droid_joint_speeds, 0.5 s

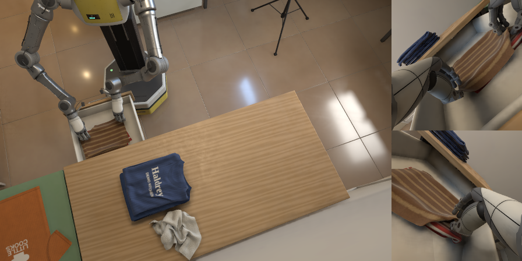R joints 32 44 -70 80 -9 -22 75, 666 -214 708, 23 6 -97, 89 38 24, 19, tips 16 33 134, 24 69 135, 7 68 135, -11 67 132. L joints 57 20 -112 91 5 -80 126, 563 -1 710, 20 5 -98, -98 -8 -20, 16, tips 16 -35 135, 25 -66 135, 6 -67 136, -11 -65 131. Torso joints 773. Base. Camera 1300 432 2459, -33 3 -94, 8 100 0

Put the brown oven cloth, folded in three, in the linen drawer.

[0.00, 0.04, -0.03, 0.06, 0.04, -0.02, 0.00, 0.60, -0.006, -0.030, -0.001, 0.000, 0.029, -0.001, 0.000, 0.033, -0.001, 0.001, 0.033, 0.000, -0.01, 0.01, 0.03, 0.03, 0.05, 0.02, -0.01, 0.70, -0.003, 0.022, -0.001, 0.000, -0.021, -0.001, 0.000, -0.022, 0.000, 0.000, -0.023, 0.000, 0.000, 0.000, 0.000, 0.000]
